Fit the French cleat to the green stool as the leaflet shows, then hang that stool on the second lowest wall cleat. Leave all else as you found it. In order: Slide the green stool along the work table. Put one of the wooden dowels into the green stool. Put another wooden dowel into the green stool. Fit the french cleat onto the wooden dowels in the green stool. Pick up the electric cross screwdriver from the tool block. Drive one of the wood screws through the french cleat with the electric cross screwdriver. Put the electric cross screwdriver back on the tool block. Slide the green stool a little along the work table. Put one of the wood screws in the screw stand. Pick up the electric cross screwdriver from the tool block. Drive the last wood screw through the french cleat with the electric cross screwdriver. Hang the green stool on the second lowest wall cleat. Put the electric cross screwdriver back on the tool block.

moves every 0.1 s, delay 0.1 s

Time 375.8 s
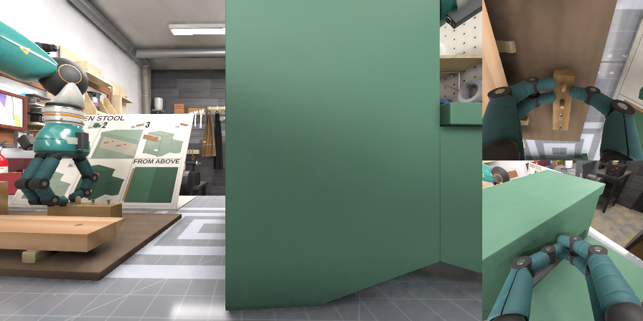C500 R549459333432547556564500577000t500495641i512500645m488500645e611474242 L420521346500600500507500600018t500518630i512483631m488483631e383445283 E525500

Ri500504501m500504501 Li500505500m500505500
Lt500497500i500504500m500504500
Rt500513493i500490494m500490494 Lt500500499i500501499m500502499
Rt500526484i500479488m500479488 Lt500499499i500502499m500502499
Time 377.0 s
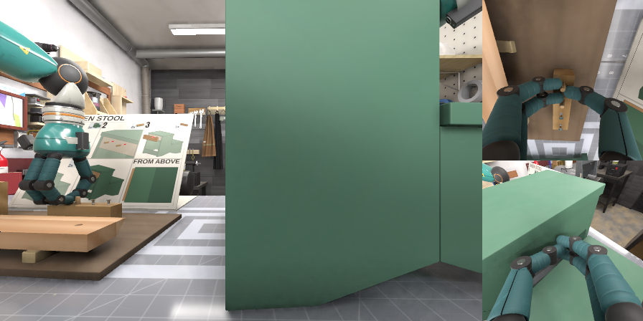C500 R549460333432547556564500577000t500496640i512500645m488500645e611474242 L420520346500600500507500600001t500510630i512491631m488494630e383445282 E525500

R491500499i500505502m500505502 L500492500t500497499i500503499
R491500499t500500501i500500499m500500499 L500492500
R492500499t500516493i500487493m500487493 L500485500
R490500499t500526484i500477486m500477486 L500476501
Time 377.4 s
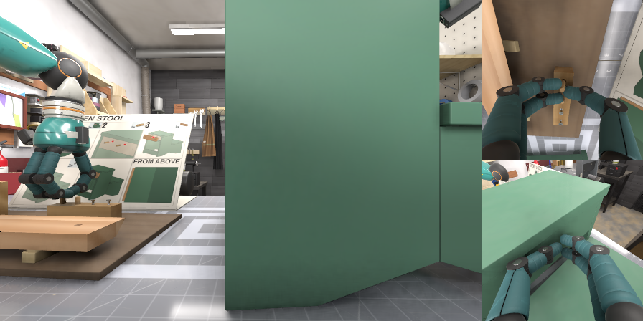C500 R547460333432547557564500577000t500491642i512504646m488504646e610474242 L420518346500600500507500600000t500510629i512491631m488494630e383445282 E525500

R490500500t500526482i500477486m500477486 L501469501497497496500
R490500501t500518489i500482490m500483490 L502465501494494490500
R490500500t500512493i500485492m500487493 L507466502494493486500
Rt500509496i500488495m500490495 L513469501494492485500
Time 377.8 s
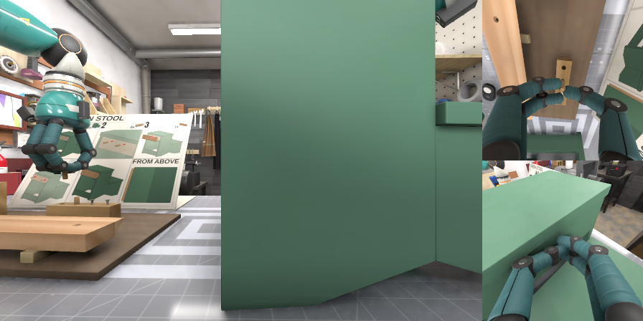C500 R545460332432547557564500577000t500500639i512500644m488498643e610474243 L422502346511599495501505600000t500510630i512491631m488494630e383443281 E525500

Rt500506498i500490496m500493497 L518473501493492485500
Rt500503500i500493498m500495498 L523476501493493485500
Rt500499501i500496499m500498499 L526479501494494485500
Rt500496503i500498500m500500501 L528480500494494484500
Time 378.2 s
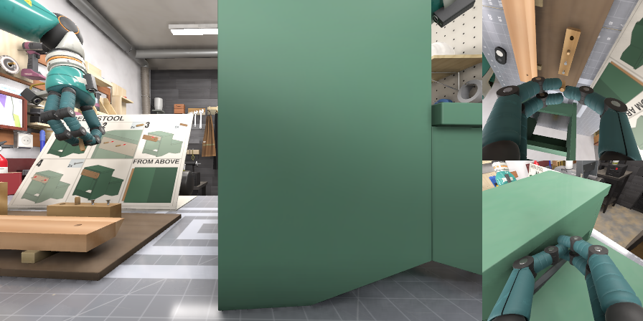C500 R545460332432547557564500577000t500499640i512501645m488499644e610474243 L430491346531594489493514599000t500510630i512491631m488494630e386440282 E525500

L528482500494493484500
R494500500 L528483499495493484500
Rm500499499 L527484497495494484500
L526484496494495484500
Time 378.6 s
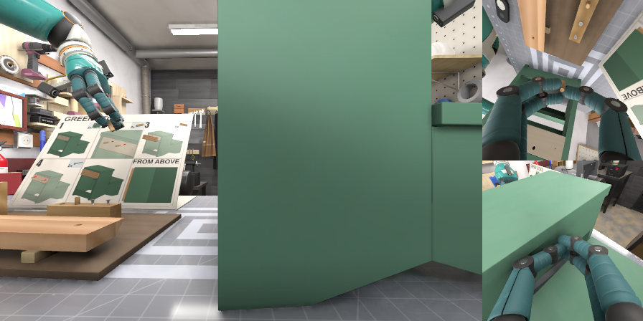C500 R544459332432546557564500577000t500498642i512502646m488501646e610474243 L446482346557581486488526596000t500510630i512491631m488494630e387440283 E525500

L524484496494495484500
L522483496494494484500
L519482495494494484500
L518481495494494484500
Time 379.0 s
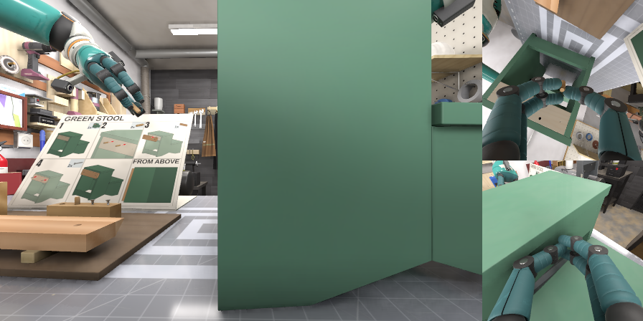C500 R544459332432546557564500577000t500498642i512502646m488501646e610474243 L458474343575564484487537592000t500510630i512491631m488494630e385443283 E525500

L517481495493493484500
Ri500497499 L516482495493493485500
L515483496493493485500
L515484497493493485500
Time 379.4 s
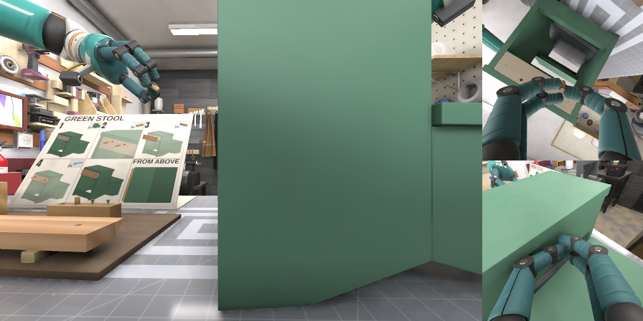C500 R544459332432546557564500577000t500498642i512502646m488501646e610474243 L466465341589543488488549586000t500510630i512491631m488494630e380449282 E525500

L516486497493492485500
L517487497493492485500
L518489498493492486500
L520491499493491486500
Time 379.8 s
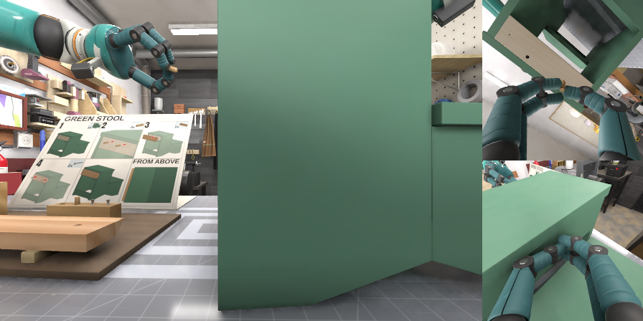C500 R545459332432547557564500577000t500498642i512502646m488501646e610474243 L474458340598521495491561579000t500510630i512491631m488494630e375456281 E525500

L518495500494492488500
L515498500495494490500
L511500501496496493500
L508500501497497495500
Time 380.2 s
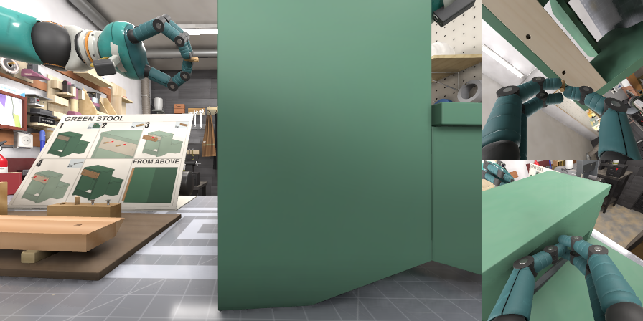C500 R544459332432547557564500577000t500498642i512502646m488501646e610474243 L482456340600505505493569572000t500510630i512491631m488494630e375457281 E525500

L505500500499498496500t500499499i500504497
L503500500499498498500
hold
L499500500500500499500
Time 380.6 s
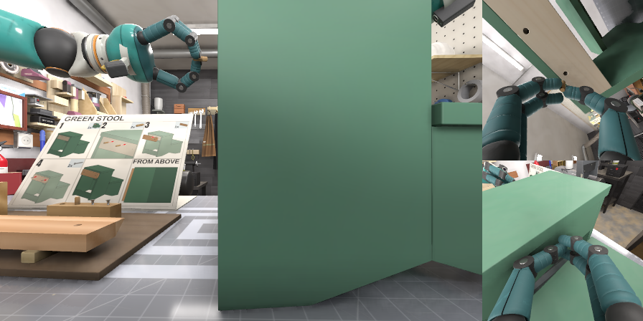C500 R544459332432546557564500577000t500498642i512502646m488501646e610474243 L485456341600501508494571570000t500510630i512491631m488494630e375456281 E525500

hold
hold
hold
hold
hold
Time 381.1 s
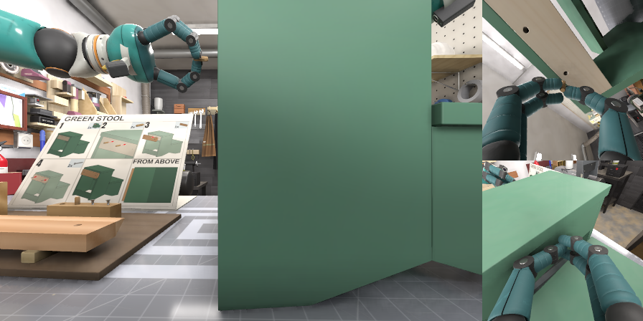C500 R544459332432546557564500577000t500498642i512502646m488501646e610474243 L485456340600500508495571570000t500510629i512491630m488494630e375456281 E525500

hold
hold
L497500500
hold
